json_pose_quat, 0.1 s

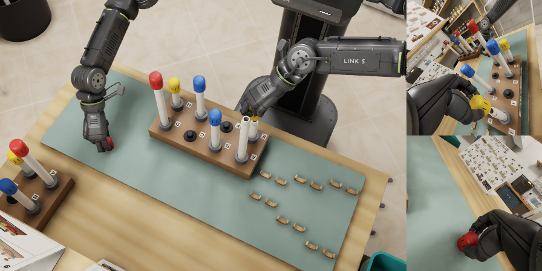R 640 -372 45, 0 0 -100, 87 48 0, 24, tips 13 19 104, 20 56 105, 5 56 106, -9 35 47, -19 35 42. L 454 -1 222, 0 0 -100, -76 65 0, 23, tips 12 -22 104, 20 -57 105, 5 -57 105, -9 -36 47, -18 -35 43. Base. Camera 996 155 1155, -40 -23 -89, -45 89 -3
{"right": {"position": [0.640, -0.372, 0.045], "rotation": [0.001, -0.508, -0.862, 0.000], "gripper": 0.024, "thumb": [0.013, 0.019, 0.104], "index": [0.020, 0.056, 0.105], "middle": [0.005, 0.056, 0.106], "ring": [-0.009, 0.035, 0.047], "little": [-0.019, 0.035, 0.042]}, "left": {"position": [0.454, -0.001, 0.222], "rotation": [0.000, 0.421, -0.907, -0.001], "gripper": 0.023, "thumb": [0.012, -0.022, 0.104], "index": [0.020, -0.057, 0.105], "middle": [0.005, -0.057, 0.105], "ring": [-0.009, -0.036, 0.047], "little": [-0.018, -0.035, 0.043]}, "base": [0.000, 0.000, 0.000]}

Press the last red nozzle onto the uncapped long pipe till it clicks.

{"right": {"gripper": 0.010, "thumb": [0.014, 0.031, 0.102], "index": [0.019, 0.051, 0.104], "middle": [0.005, 0.050, 0.104], "ring": [-0.009, 0.036, 0.047], "little": [-0.018, 0.035, 0.043]}, "left": {"position": [0.454, -0.001, 0.221], "rotation": [0.000, 0.421, -0.907, 0.000], "gripper": 0.008, "thumb": [0.015, -0.045, 0.096], "index": [0.019, -0.045, 0.101], "middle": [0.004, -0.046, 0.101]}}
